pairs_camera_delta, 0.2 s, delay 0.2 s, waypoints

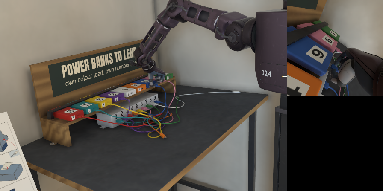R 60 -45 1482, 6 92 40, 67 -33 66, 3, tips 14 27 91, 16 48 92, 6 38 52, -8 36 47, -18 35 42. Base. Camera 1322, -9 -95 -29

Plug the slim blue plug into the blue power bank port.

position x=-4 y=-1 z=+3 grip=-3 thumb thumb_x=+3 thumb_y=+10 thumb_z=-5 index index_x=+1 index_y=-10 index_z=-6 middle middle_x=+0 middle_y=+0 middle_z=+0 ring ring_x=+0 ring_y=+0 ring_z=+0 little little_x=+0 little_y=+0 little_z=+0 | base forward=+0 left=+0 turn_left=+0.0
